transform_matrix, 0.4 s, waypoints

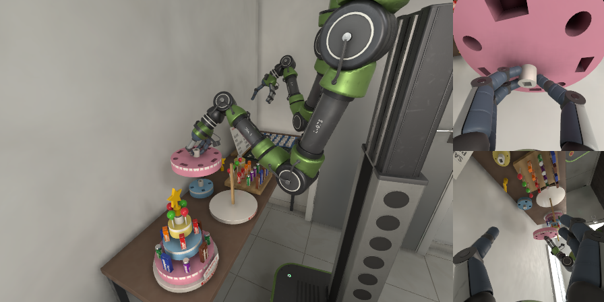R 409 -439 1262, 31 53 -79, -87 50 0, 100, tips 0 -59 146, 12 58 147, -12 58 147. L 570 80 1151, 46 -20 -87, 41 91 0, 20, tips 0 19 144, 12 -19 146, -12 -17 146. Base. Camera 172 773 1514, 32 -85 -42, -94 -34 -5
right matrix: -0.394 -0.867 0.306 0.409 -0.682 0.499 0.534 -0.439 -0.616 0.002 -0.788 1.262; gripper: 0.100; thumb: 0.000 -0.059 0.146; index: 0.012 0.058 0.147; middle: -0.012 0.058 0.147
left matrix: -0.789 0.408 0.459 0.570 0.355 0.913 -0.201 0.080 -0.501 0.004 -0.865 1.151; gripper: 0.020; thumb: 0.000 0.019 0.144; index: 0.012 -0.019 0.146; middle: -0.012 -0.017 0.146
base: 0.000 0.000 0.000

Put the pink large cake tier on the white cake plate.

right matrix: -0.394 -0.867 0.306 0.409 -0.682 0.499 0.534 -0.439 -0.616 0.001 -0.788 1.262; thumb: 0.000 -0.060 0.146
left matrix: -0.793 0.399 0.460 0.448 0.348 0.917 -0.196 -0.006 -0.500 0.005 -0.866 1.134; gripper: 0.005; thumb: 0.000 -0.002 0.135; index: 0.012 0.000 0.139; middle: -0.012 -0.001 0.139
